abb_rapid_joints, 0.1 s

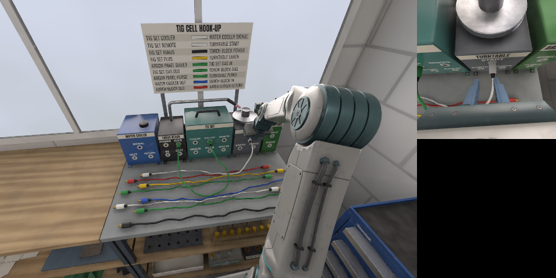R joints 38 23 20 101 6 27 -25, 630 -188 161, 52 -1 -86, -1 -100 0, 28. Torso joints 478. Base. Head -11 37. Camera 9 134 654, 79 -15 -60, -18 -98 0
MoveAbsJ [38.1,23.4,20.2,101.4,5.8,27.3,-25.5], vmax, fine, tool0;
g_MoveTo 28.1;
Set_torso [477.7];
Set_base [0.0,0.0,0.0];
Set_head [-10.6,36.7];

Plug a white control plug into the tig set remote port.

MoveAbsJ [42.6,19.0,27.3,109.6,10.1,25.7,-34.2], vmax, fine, tool0;
Set_base [0.1,0.0,0.0];
